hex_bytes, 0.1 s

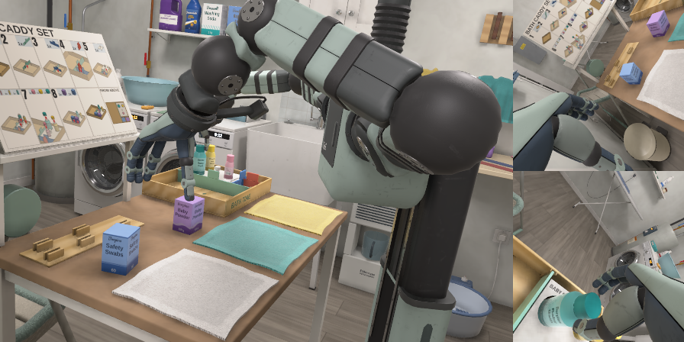R -161 337 1549, 6 99 9, -77 -1 63, 49, tips 12 9 104, 20 70 105, 5 70 105, -8 34 55. L -106 195 613, 0 100 0, 77 0 -63, 81, tips 13 10 103, 18 -89 104, 3 -89 105, -11 -90 102. Base. Camera 480, 3 25 97, 99 -12 0

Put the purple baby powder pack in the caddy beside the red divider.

7FC8007DF80080080067A800800800800800800800800800800800800800800800800800800000800800800800800800800800800800800800800800800
